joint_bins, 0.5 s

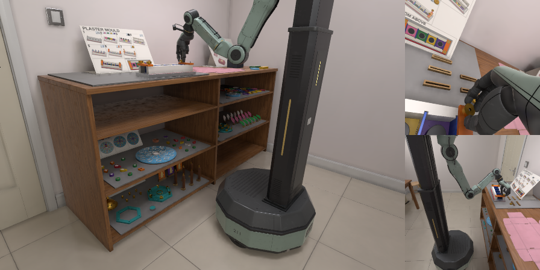R joints -18 17 113 -26 -101 34, 619 94 979, 1 0 -100, 88 -47 1, 18, tips 15 36 148, 33 75 151, 7 71 148, -14 52 68. Torso joints 678. Base. Camera -509 1182 1045, 61 -71 -35, -75 -66 2

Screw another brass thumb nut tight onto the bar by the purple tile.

136 124 135 150 136 100 78 131 121 128 127 134 128 129 140 130 128 126 134 128 128 128 128
